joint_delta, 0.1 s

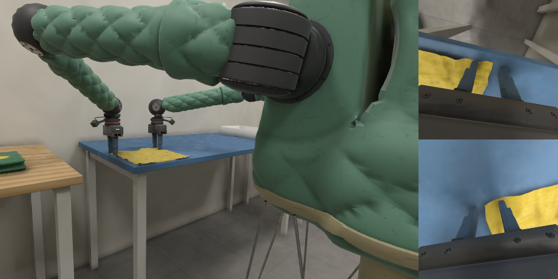R joints 91 26 -103 77 95 -79 -39, 918 -91 813, -3 0 -100, -100 1 3, 38. L joints 101 26 -121 78 -72 68 -45, 922 142 813, -3 0 -100, 100 -1 -3, 38. Torso joints 581. Base. Camera -145 581 1040, 70 -70 -14, -70 -71 4

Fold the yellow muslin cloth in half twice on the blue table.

R499498500495503495497503 L500500500500500500500500 B500500500
